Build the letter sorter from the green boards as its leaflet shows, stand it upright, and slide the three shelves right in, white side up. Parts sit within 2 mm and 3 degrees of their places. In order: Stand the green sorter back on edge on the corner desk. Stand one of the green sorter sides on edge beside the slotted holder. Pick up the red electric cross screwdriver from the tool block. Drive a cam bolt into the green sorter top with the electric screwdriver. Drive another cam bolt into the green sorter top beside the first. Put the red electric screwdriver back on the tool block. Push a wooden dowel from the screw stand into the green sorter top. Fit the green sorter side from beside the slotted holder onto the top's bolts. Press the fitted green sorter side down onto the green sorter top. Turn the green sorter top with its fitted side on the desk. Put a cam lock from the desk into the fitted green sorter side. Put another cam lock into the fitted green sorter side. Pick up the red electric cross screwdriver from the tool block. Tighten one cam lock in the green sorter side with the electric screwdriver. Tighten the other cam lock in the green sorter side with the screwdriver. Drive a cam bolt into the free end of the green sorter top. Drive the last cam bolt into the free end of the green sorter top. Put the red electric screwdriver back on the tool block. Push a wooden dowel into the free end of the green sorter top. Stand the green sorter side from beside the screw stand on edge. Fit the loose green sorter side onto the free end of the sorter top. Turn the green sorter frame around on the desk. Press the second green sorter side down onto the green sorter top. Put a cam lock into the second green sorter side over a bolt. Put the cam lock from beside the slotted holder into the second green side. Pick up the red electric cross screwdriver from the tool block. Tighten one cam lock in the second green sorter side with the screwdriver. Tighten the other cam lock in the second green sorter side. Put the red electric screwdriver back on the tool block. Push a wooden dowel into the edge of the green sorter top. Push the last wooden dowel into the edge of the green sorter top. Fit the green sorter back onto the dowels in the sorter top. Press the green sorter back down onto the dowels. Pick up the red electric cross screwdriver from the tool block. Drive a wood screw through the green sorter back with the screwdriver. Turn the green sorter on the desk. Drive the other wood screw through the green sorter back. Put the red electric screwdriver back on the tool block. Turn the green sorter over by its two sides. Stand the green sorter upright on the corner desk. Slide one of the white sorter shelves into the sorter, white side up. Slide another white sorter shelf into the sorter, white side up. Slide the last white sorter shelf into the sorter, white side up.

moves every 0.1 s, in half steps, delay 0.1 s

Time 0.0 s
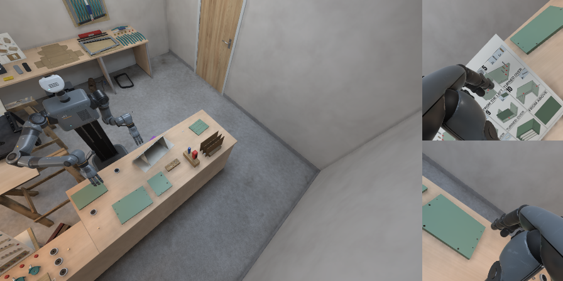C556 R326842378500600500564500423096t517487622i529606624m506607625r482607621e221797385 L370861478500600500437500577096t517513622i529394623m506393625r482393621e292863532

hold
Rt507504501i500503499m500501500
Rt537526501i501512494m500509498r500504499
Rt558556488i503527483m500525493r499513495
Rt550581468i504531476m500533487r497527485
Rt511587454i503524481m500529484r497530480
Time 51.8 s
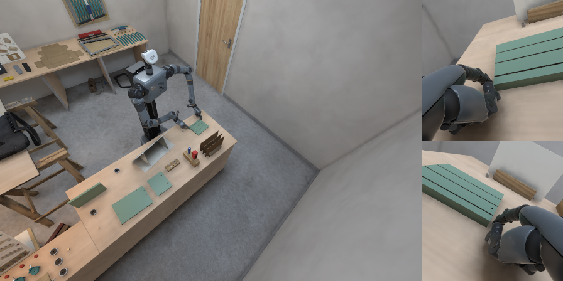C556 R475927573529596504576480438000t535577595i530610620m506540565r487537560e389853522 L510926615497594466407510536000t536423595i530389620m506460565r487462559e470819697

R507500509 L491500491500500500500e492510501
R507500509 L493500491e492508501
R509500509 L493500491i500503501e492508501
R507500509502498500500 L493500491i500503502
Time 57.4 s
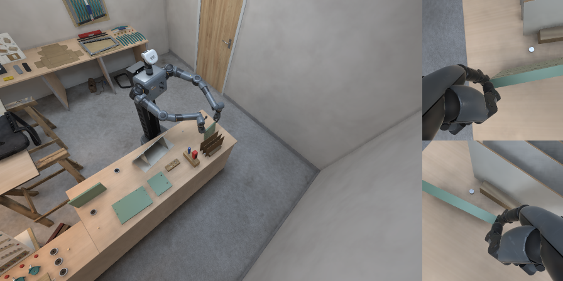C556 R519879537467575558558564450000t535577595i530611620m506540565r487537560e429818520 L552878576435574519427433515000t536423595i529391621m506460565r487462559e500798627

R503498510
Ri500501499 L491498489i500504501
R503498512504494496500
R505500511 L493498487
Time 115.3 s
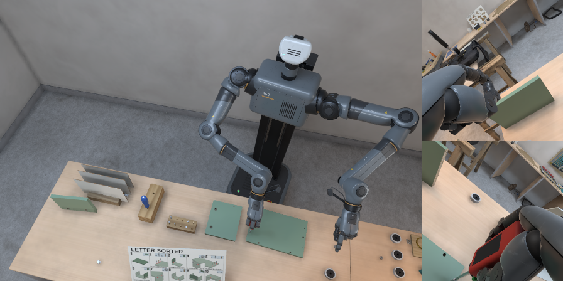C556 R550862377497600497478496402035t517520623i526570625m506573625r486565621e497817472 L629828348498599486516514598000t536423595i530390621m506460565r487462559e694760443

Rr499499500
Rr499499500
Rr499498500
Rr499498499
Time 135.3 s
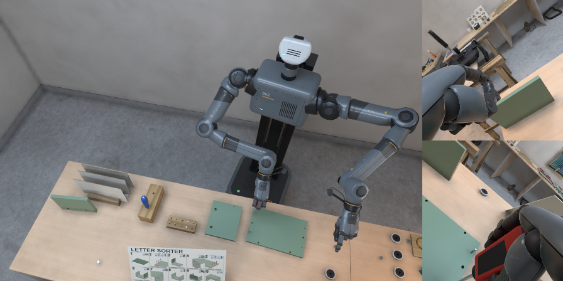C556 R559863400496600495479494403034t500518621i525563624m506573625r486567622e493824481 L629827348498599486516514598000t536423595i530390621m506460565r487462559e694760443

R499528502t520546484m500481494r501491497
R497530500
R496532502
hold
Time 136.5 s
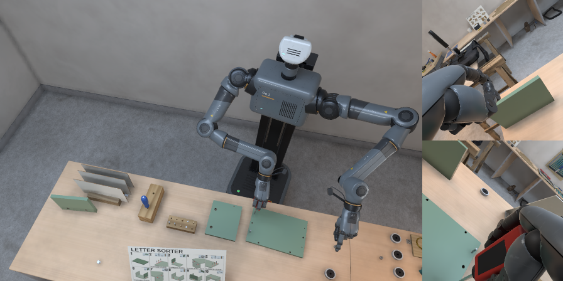C556 R559864400495600495479494402034t502517621i525563624m506573625r486566621e494824481 L629827348498599486516514598000t536423595i530390621m506460565r487462559e694760443

hold
hold
R496532502
hold
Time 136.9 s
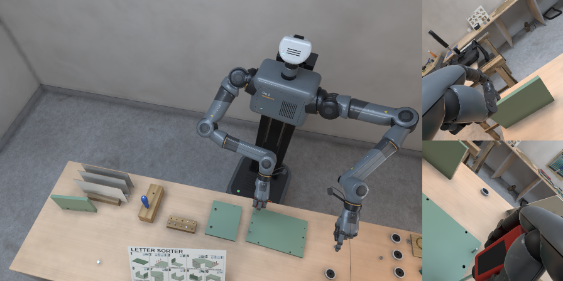C556 R560865400495600495479494402034t501517621i525563624m506573625r486567621e494824481 L629827348498599486516514598000t536423595i530390621m506460565r487462559e694760443

hold
R496532502r501493498
hold
hold
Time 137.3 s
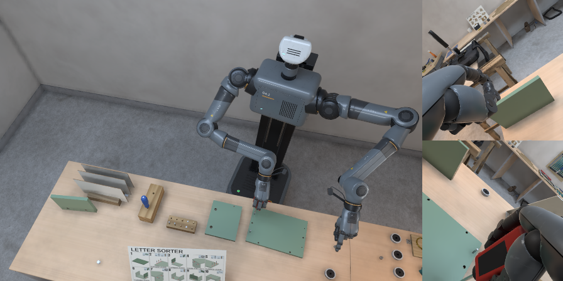C556 R560865400495600494480493402033t499518620i525562623m506573625r486567621e494824481 L630827348498599486516514598000t536423595i530390621m506460565r487462559e694760443

R494526501
R494520501
R496514502
R496506502
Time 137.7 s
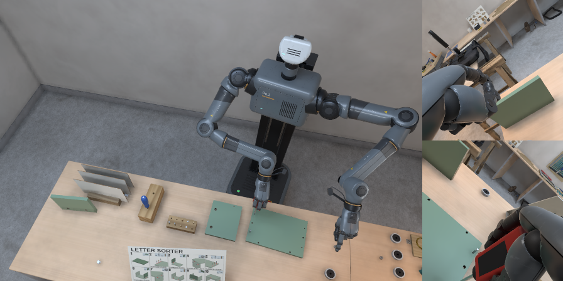C556 R560865400495600495480494402034t500517620i525562624m506573625r486567621e494824482 L629827348498599486516514598000t536423595i530390621m506460565r487462559e694760443

R496488502
R492472504501504498500
R466464506498514499500t515547483i498476489
R434470510498524499500e471492523
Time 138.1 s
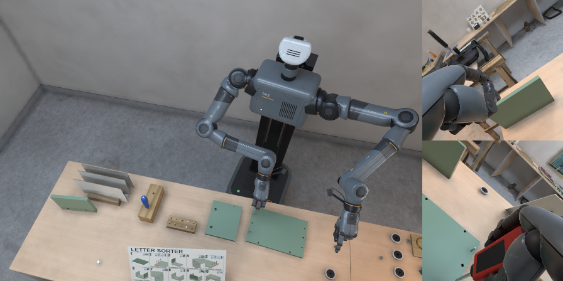C556 R558861401496600496477495403035t506517622i525564624m506572625r486565621e492824483 L629828347498599486516514598000t536423595i530390621m506460565r487462559e694760443

R408482517500532500500t511548483m500483494e462492536
R391490519500536500500e460494545
R384492518500538500500e460494548
R381492518500538500500t512547483m500482494e463492547
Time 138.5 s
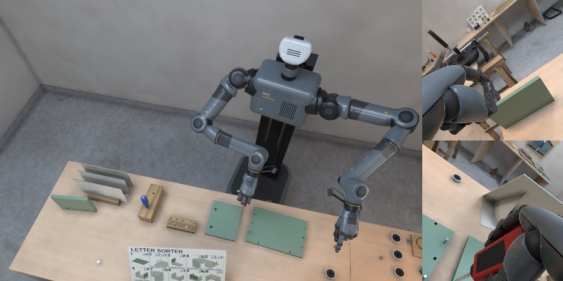C556 R540858403496600496457495410035t504517622i525564624m506572625r486566621e486823489 L629827348498599486516514598000t536423595i530390621m506460565r487462559e694759443

R384492518500538500500e467490546
R385492519502538501500e473490542
R385492519500538503500e475488539
R385494519500538503500t512546483e476486535
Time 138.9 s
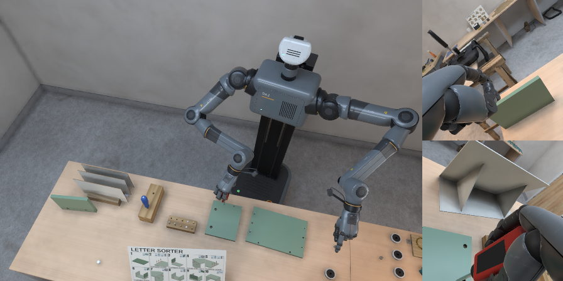C556 R511856408495600498430495429034t503517621i525564624m506572625r486566621e477820502 L629828348498599486516514598000t536423595i530390621m506460565r487462559e694759443

R382492519500540500500e478484533
R382492519500540500500e481484529
R385492519502538501500t511546483e485486524
R385492519500538503500e486486520
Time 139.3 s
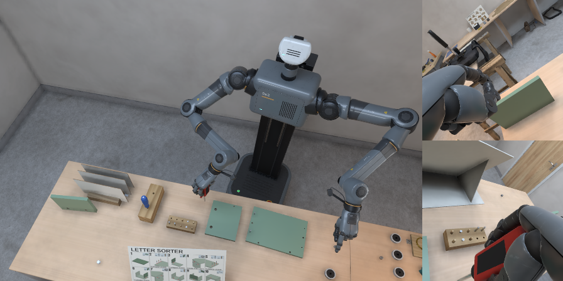C556 R488855411495600499414495449034t502517621i525564624m506572625r486566621e473818507 L629828348498599486516514598000t536423595i530390621m506460565r487462559e694759443

R382492519499538502500e487484515
R384492518500538500500e490486509
R385492519500538500500e490486502
R385490519500538503500e491484495
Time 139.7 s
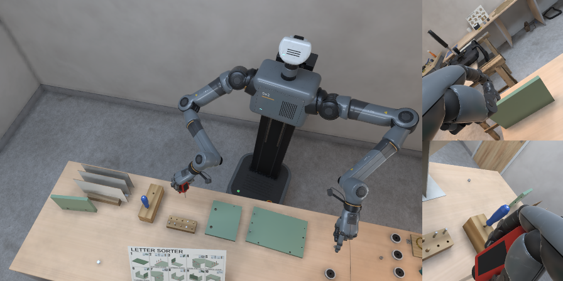C556 R459854415496600500402496480033t499518620i525563624m506573625r486567621e470814511 L629828348498599486516514598000t536423595i530390621m506460565r487462559e694760443

R382490519500538503500e493484489
R387492518500538500500t518543486i498478490m500482493e496486483
R395492517500536500500e496486476
R406492516500532503500e499486476
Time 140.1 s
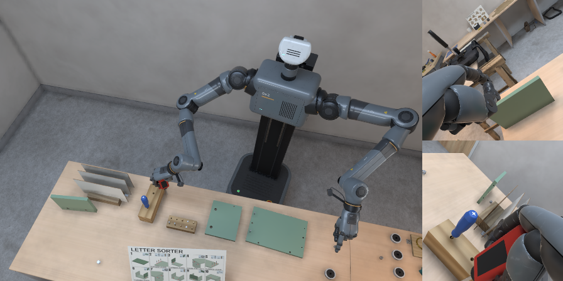C556 R436853419496600501400496506031t495519619i525562623m506572625r486566621e469811509 L629828348498599486516514598000t536423595i530390621m506460565r487462559e694760443

R430492512500522503500t520544486e501488477
R458494507499514502500e500492484
R482496503
R496496502502502501500
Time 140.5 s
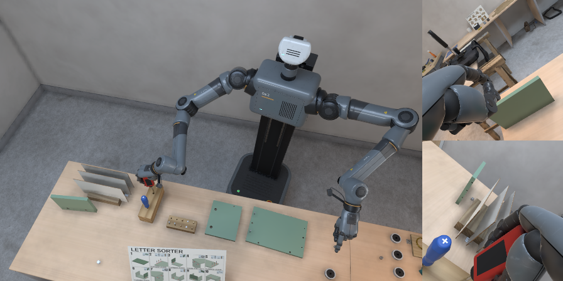C556 R420852421496600501403496524032t497519620i525563623m506572625r486565621e469809504 L629828348498599486516514598000t536423595i530390621m506460565r487462559e694760443

hold
hold
hold
Rt520544485
R503504500502498501500
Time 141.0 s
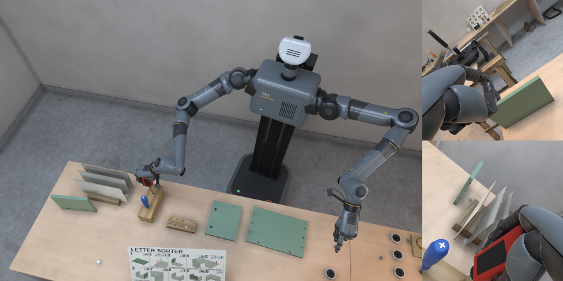C556 R419852421495600502403495525032t497519620i525563623m506572625r486565621e469809503 L629828348498599486516514598000t536423595i530390621m506460565r487462559e694760443

R507512501505496504500
R509518502505496504500
R504518501
R502518501
